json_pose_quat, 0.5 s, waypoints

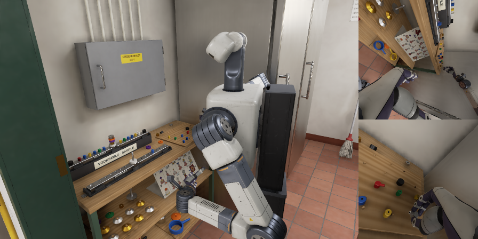R 372 -657 55, 10 -6 -99, 85 -51 12, 7, tips 15 32 124, 25 55 126, 6 54 124, -10 41 57, -21 41 52. L 215 -46 53, -29 -92 26, -64 38 66, 96, tips 15 12 123, 21 -106 124, 4 -106 125, -13 -107 122, -28 -104 102. Base. Camera -86 813 662, 38 -86 -34, -92 -39 -4
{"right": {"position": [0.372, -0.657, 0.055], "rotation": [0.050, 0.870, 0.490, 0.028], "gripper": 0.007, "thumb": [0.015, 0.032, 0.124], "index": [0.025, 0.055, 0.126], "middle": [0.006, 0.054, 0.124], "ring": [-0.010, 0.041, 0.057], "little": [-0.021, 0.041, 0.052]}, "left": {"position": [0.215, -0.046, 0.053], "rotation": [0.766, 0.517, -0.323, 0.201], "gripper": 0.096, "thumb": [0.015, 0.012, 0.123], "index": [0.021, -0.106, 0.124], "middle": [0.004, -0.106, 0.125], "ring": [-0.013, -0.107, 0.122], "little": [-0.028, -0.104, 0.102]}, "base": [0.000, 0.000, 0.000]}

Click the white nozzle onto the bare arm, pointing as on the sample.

{"right": {"position": [0.413, -0.554, 0.076], "rotation": [0.056, 0.946, 0.318, 0.019], "gripper": 0.000, "thumb": [0.017, 0.046, 0.120], "index": [0.022, 0.047, 0.123], "middle": [0.006, 0.050, 0.123], "ring": [-0.010, 0.043, 0.056], "little": [-0.021, 0.042, 0.051]}}
